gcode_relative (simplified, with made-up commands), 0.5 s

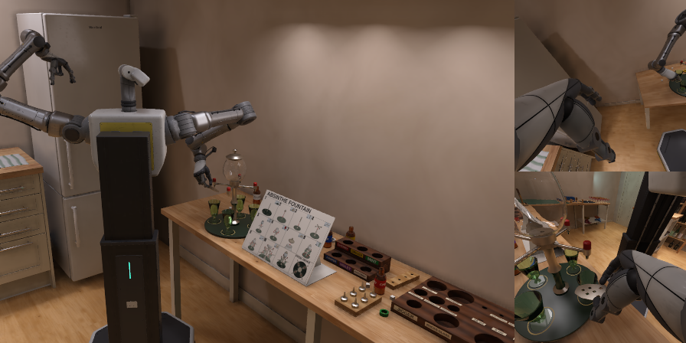R 309 -353 985, -18 -43 -89, -92 40 -1, 17, tips 16 27 122, 18 72 124, 7 49 68, -11 46 60. L 344 354 1523, -9 -15 -98, -85 53 0, 99, tips 9 6 133, 26 -109 135, 7 -109 135, -11 -44 72. Base. Camera -1951 -326 1782, 95 -12 -30, -11 -99 3

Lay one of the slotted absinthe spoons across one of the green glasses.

T1 G91 G1 X-65.0 Y-12.9 Z-37.4 A0.5 B0.5 C3.9 S1.8
T1 M100 (thumb) 0.0 -0.9 0.7
T2 G91 G1 X-0.4 Y-0.9 Z0.3 A0.0 B0.0 C0.0 S99.5
